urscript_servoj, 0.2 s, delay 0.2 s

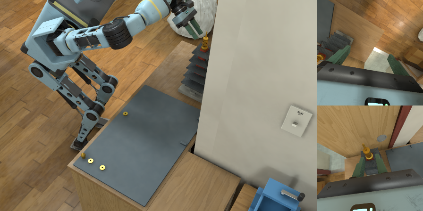R joints 150 12 -96 82 -111 90 83, 655 -61 1093, 70 -21 -68, -28 -96 1, 31. L joints 151 22 -84 64 108 -115 48, 566 163 1130, 0 0 -100, 0 100 0, 110. Torso joints 315. Base. Camera 854 -1401 2143, -17 64 -75, 96 29 2
servoj([2.6241, 0.2158, -1.6677, 1.4268, -1.9313, 1.5652, 1.4555]) # right
rq_move(184) # right
servoj([2.6345, 0.3776, -1.4746, 1.1206, 1.8854, -2.0042, 0.8342]) # left
rq_move(0) # left
set_torso([0.315])
set_base([0.000, 0.000, 0.0000])

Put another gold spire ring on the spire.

servoj([2.5956, 0.5594, -1.6895, 1.9259, -1.9892, 1.4486, 1.4707]) # right
servoj([2.6342, 0.3785, -1.4746, 1.1221, 1.8854, -2.0039, 0.8346]) # left
